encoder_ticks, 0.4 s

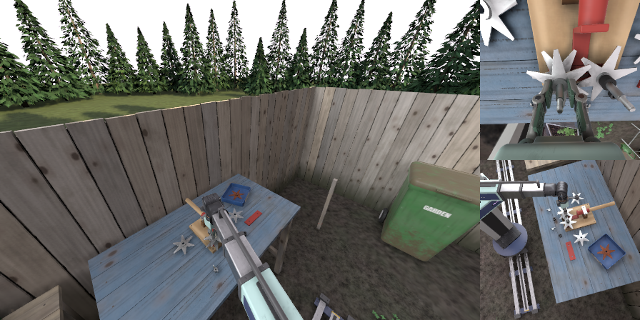R joints -42 90 110 109 0 -90 -18, 551 458 83, 0 0 -100, 87 -49 0, 27. Torso joints 663. Base. Camera 43 192 840, 85 21 -48, 24 -97 0
1565,3070,110,109,2049,1027,1842,27,663,0,0,2048

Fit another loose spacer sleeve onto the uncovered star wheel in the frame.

1565,3069,110,109,2049,1028,1842,46,663,0,0,2048
